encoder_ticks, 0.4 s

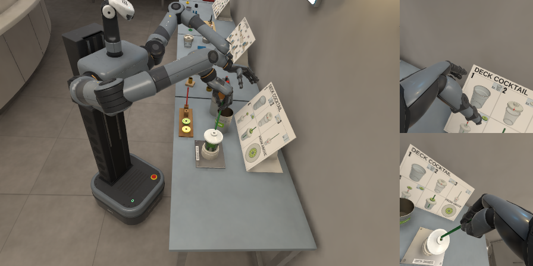R joints 111 45 -76 89 -98 72 -126, 546 90 333, 9 0 -100, 95 32 8, 0, tips 16 40 122, 24 49 124, 6 55 125, -13 47 121. L joints 65 124 -71 122 -131 36 -40, 550 447 253, 77 -28 -57, -35 -94 -1, 96, tips 17 13 122, 29 -106 123, 6 -107 125, -18 -107 121. Torso joints 647. Base. Camera 806 -684 960, -28 65 -71, 86 50 12
3316,2556,1178,3059,939,2866,614,0,16,40,122,24,49,124,6,55,125,-13,47,121,2786,3459,1239,3435,559,2457,1593,96,17,13,122,29,-106,123,6,-107,125,-18,-107,121,647,0,0,2048

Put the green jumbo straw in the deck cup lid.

3318,2560,1164,3096,906,2863,640,0,18,47,120,23,47,122,6,52,123,-13,48,121,2786,3458,1239,3434,559,2457,1593,96,17,13,122,29,-107,123,6,-107,125,-18,-107,121,647,0,0,2048
